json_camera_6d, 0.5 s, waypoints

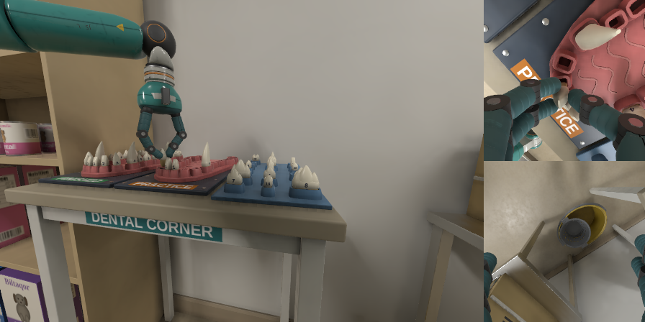R 293 -121 76, 0 99 14, -70 -10 71, 126, tips 0 -75 146, 12 74 147, -12 74 147. L -182 -22 376, -1 99 13, 76 -8 65, 7, tips 0 11 145, 12 -11 147, -12 -13 146. Base. Head 46 8. Camera 87, 0 -99 -14
{"right": {"position": [0.293, -0.121, 0.076], "rotation": [-0.717, 0.101, -0.690, -0.697, -0.104, 0.709], "gripper": 0.126, "thumb": [0.000, -0.075, 0.146], "index": [0.012, 0.074, 0.147], "middle": [-0.012, 0.074, 0.147]}, "left": {"position": [-0.182, -0.022, 0.376], "rotation": [-0.650, -0.102, 0.753, 0.760, -0.077, 0.646], "gripper": 0.007, "thumb": [0.000, 0.011, 0.145], "index": [0.012, -0.011, 0.147], "middle": [-0.012, -0.013, 0.146]}, "base": [0.000, 0.000, 0.000], "head": [0.800, 0.145]}

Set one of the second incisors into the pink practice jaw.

{"right": {"position": [0.293, -0.121, 0.076], "rotation": [-0.717, 0.101, -0.690, -0.697, -0.104, 0.709], "gripper": 0.126, "thumb": [0.000, -0.075, 0.146], "index": [0.012, 0.074, 0.147], "middle": [-0.012, 0.074, 0.147]}, "left": {"position": [-0.181, -0.005, 0.379], "rotation": [-0.650, -0.102, 0.753, 0.760, -0.073, 0.646], "gripper": 0.000, "thumb": [0.000, 0.008, 0.144], "index": [0.012, -0.009, 0.146], "middle": [-0.012, -0.010, 0.146]}, "base": [0.000, 0.000, 0.000], "head": [0.799, 0.145]}
